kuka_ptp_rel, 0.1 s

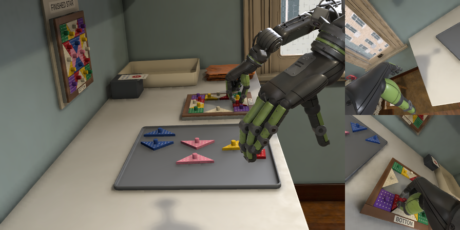R joints 83 100 -95 128 51 -59 62, 370 -438 799, 0 0 -100, 93 -37 0, 0, tips 15 36 124, 16 59 125, 7 44 66, -10 42 58, -21 41 53. L joints 69 59 -38 108 65 -97 35, 497 316 971, 0 0 -100, -100 0 0, 96, tips 15 12 123, 21 -106 124, 4 -106 125, -13 -107 122, -28 -104 102. Torso joints 286. Base. Camera 709 846 1223, -8 -94 -33, -99 11 -8

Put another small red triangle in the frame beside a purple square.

R: PTP_REL {A1 -0.21, A2 -0.02, A3 -0.24, A4 0.00, A5 -0.40, A6 0.27, A7 0.29}
R: GRIP(0.1)
